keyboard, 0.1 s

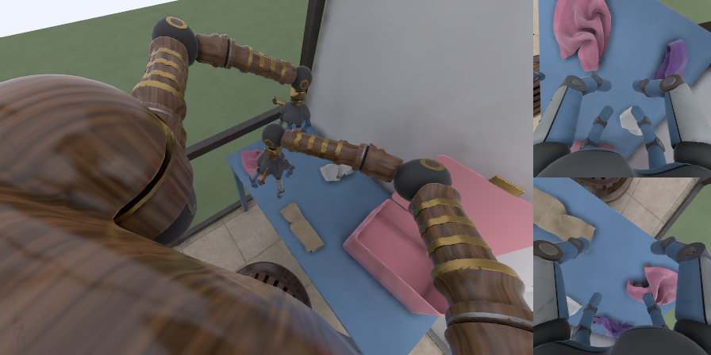R 25 748 449, 0 100 0, -36 1 93, 142, tips 0 -85 179, 78 0 179, 0 77 179, -75 0 179. L 125 685 675, 0 100 0, -20 0 98, 60, tips 0 39 179, 40 0 179, 0 -40 179, -40 0 179. Base. Head 35 58. Camera 1684, 0 85 53, 100 0 0

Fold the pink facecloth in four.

R> a3 f2 w5 x19 thumb 0 3 0 index -4 0 0 middle 0 -4 0 ring 4 0 0
